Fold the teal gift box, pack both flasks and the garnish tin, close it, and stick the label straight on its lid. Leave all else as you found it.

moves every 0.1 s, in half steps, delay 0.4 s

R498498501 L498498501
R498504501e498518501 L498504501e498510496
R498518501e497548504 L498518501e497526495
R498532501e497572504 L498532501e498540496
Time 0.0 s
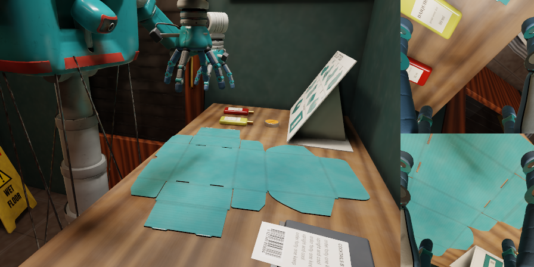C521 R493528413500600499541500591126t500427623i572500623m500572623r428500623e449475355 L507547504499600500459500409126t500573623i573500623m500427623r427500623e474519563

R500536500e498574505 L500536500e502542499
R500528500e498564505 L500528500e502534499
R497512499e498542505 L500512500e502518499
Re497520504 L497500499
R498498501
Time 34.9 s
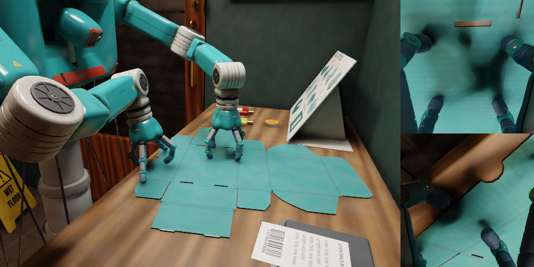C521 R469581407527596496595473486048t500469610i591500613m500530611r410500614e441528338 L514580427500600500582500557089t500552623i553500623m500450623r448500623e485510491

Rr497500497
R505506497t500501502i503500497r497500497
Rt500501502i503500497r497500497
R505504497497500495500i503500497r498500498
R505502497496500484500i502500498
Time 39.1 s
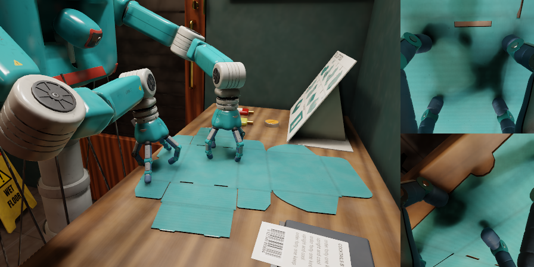C521 R472581407523597497596477486050t500467611i592500612m500530611r408500612e442528339 L514580427499600500582501557090t500553623i553500623m500450623r447500623e485510491

R507492496497502477500t500507499
R510496497496502484500t500508498
Rt500508497
Rt500508496
Rt500508496
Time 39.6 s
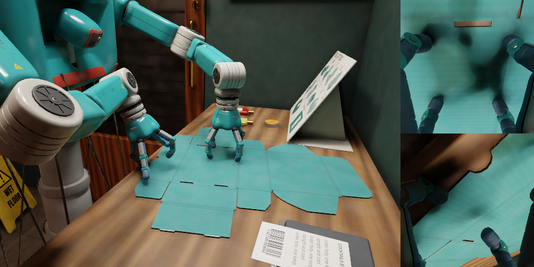C521 R471579407545589494588455487050t500467614i592500612m500530611r408500612e441529338 L514580427499600500582501557090t500553623i553500623m500450623r447500623e485510491

R510498497499500494500t500508497
R508496498499500485500t500508498e502496499
R505494497497502474500
R505492497495502471500
R508490498496502472500t500507499
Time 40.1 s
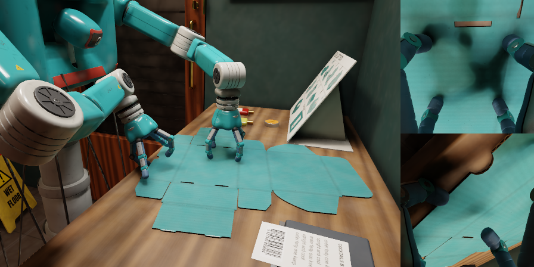C521 R471578407548588493587452488049t500468613i592500612m500530611r408500612e441530339 L514580427499600500582501557090t500553623i553500623m500450623r447500623e485510491

R510486497497502479500t500506500
R512486498
R512488498498500492500
R513492500499500494500
hold
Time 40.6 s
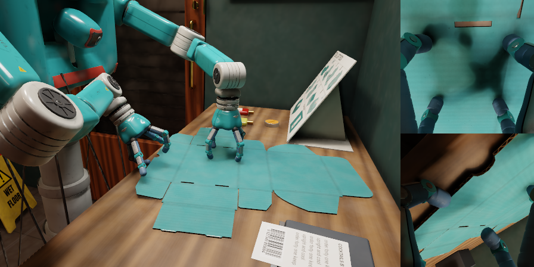C521 R470576407563577491576436489047t500469613i592500612m500530611r408500612e440531340 L514580427499600500582501557091t500554623i553500623m500449623r447500623e485510491

Lm500497500
R512494501
R515488499
R520482496500498496500
R522476495
R523472497
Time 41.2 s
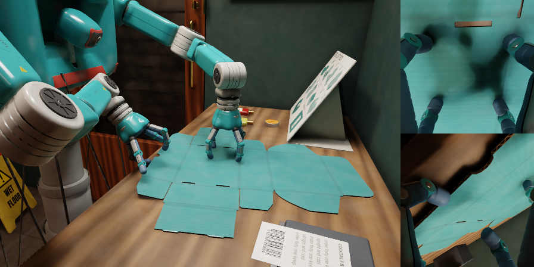C521 R470575406565576490575434490048t500469614i592500612m500530611r408500612e440531340 L514580427499600500582500557091t500554623i553500623m500449623r446500623e485510491

R517472498t500499499i502500498e514484497
R519470497t500495499e516480496
R523470497i504500496e516482496
R526474497
R530478497
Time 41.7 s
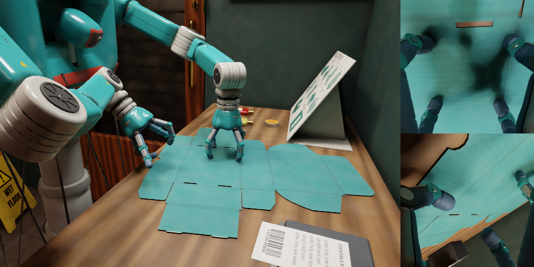C521 R475570405566574491574433491042t500475612i592500612m500530611r408500612e443527339 L514580427500600500582500557092t500554623i552500623m500449623r445500623e485510491

R529482495
R519488497
hold
hold
hold
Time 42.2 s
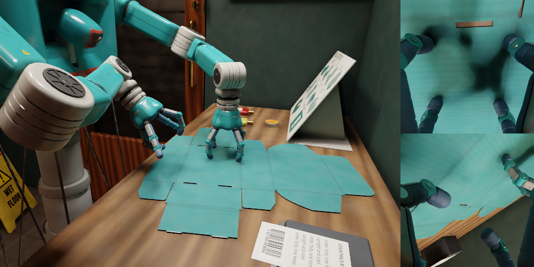C521 R481564405566574491574433490047t500470612i592500612m500530611r408500612e446524338 L514580427500600500582500557092t500554623i552500623m500449623r445500623e485510491

L494514501
L494512501
L487510500499502498500e500500504
L477510499499504498500
L470510500500504500500
L469510501500504500500t500501500i503500500m500496500r499500500
L466510500499504498500i504500500
L466510500500504500500i505500500m500495500
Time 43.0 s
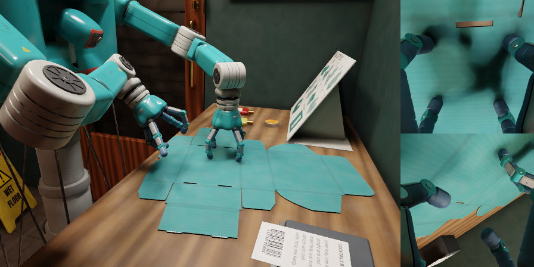C521 R483563404566574491574433490047t500470611i592500612m500530611r408500612e446523337 L514580427500600500582500557092t500554623i552500623m500449623r445500623e485509491

L467510502500504500500i505500501
L469510501500504500500i505500501m500494501
Li505500501r501500501
L488510502m500496500r502500501
Lm500496500
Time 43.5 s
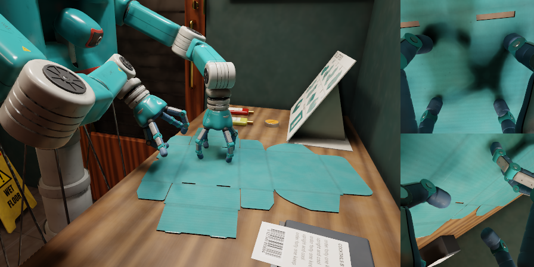C521 R483563404566574491574433490047t500470611i592500612m500530611r408500612e446523337 L507580426500600500585500553093t500555623i553500623m500448623r444500623e485510493

hold
R496500500501500502500 L492508502m500500499
R479504495502500508500 L493496504i505500500m500502500
R459508488502500517500 L492484507497498499500t500501500i506500500r501500501
R450510484502498520500 L495480516495490498500i503500500
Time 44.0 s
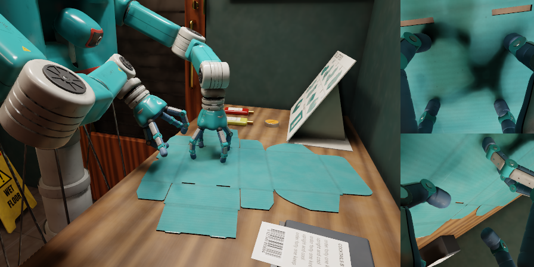C521 R483563404566574491574433490047t500470612i592500612m500530611r408500612e446523337 L504580426500600500586500552099t500555623i554500623m500443623r444500623e485510494

R448510487502498520500e485506481 L495484525491486500500t500502500i500500499m500499500r498500500
R449510486502498520500i502500498e486506483 L495494528492484502500i498500500
R449512486503500521500e483508482 L495502525492486502500
R448512485503500521500 L497510515496492500500
R451510486502500520500i502500498 L497516506
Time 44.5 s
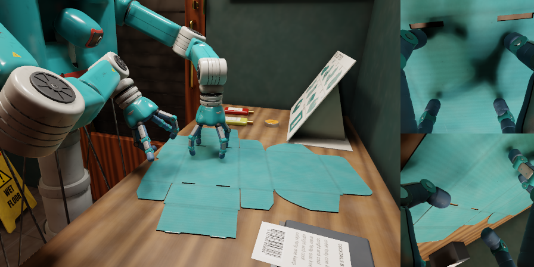C521 R474565402557582493581442490047t500470611i592500612m500530611r408500612e443524335 L503578428500600498583501556098t500555623i559500623m500444623r445500624e485510498

R449512486503498519500 L488512502
R454512486503498519500 L478508501500504500500
R470506491502500512500 L470506500498506501500
R489500497500500504500 L468506499
L470506500497504499500
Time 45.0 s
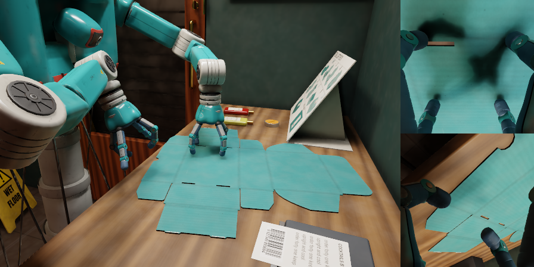C521 R460569398541591495591459489047t500470611i591500613m500530611r408500612e439527330 L502579433499600494578504562100t500557623i557500623m500443623r443500624e484512505

L470506500499506498500i503500501
L468506499
L470506500498504501500i505500500
L480506502
Li506500500
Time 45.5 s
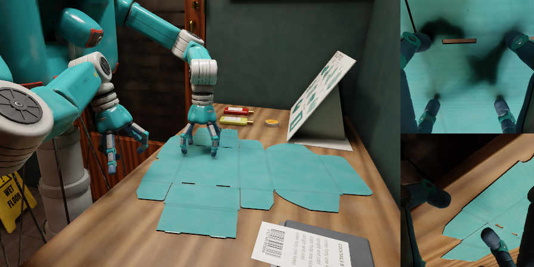C521 R455571397534594496593466490047t500470611i590500614m500530611r408500612e435528327 L496579432499600494581505558100t500557623i554500623m500443623r443500624e483513506

L494506501i507500500
hold
R505498497501500502500 L495502503i508500500
R537500475501500511500 L500486504
R573502449501500522500 L510466510496498497500i507500499
R589502438503500526500e514446454 L539464522495498496500i500500499
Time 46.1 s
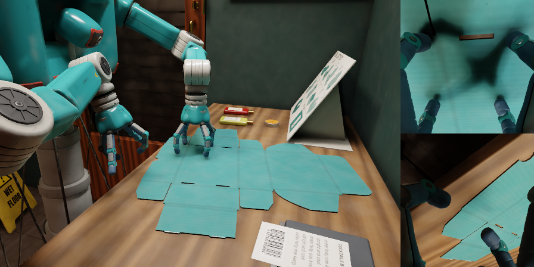C521 R455571396534594496593466490047t500470611i590500614m500530611r408500612e435528327 L492579432498600494583505556101t500557623i554500623m500443623r443500624e483513507

R591500437504500528500 L563476536494498494500i497500500
R591500437504500528500 L578486547493496492500i496500500
R589502438503500526500 L584490550493496492500
R589504438503500526500 L587492551495496491500
R589502438503500526500 L587492551495496491500
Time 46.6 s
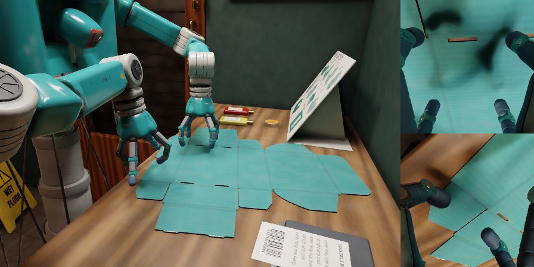C521 R470572386518598497598481489047t500470611i590500614m500530611r408500612e437520320 L497574436500600492582505557100t500557623i561500623m500443623r443500624e484511510

R587504439503500526500 L584492550493496492500
R584504441502500524500 L580492547493496492500
R573504449503500521500 L569494542496496493500
R559504459502500517500 L556494531497496495500
R548506463500500513500 L547496527497496495500
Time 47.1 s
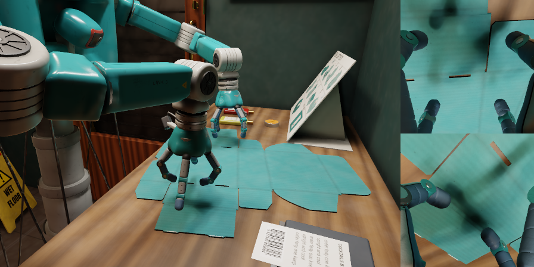C521 R494573369493600501599507489047t500470611i590500614m500530611r408500612e444511319 L521573449507599487580502559100t500557623i558500623m500443623r443500624e484506519

R538514470499500512500 L535506522497498495500
R525522479499500507500 L525516516
R509530488499500503500 L511524508
R498532492 L499526503
R487520498 L487518500
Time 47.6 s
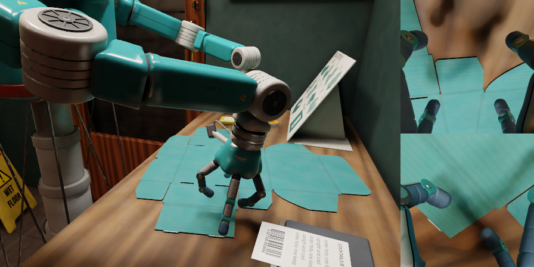C521 R512575356474596503596526489047t500470611i590500614m500530611r408500612e457505339 L539573459513598483578500562100t500557623i558500623m500443623r443500624e484505521

R479506503 L479504503
R466502500500502500500 L477498499500502500500
R461502499501506502500 L480498497500504500500
R457500501499506503500 L481498494500506500500
R455500502499506503500m500502502e473508451 L481498494500506500500
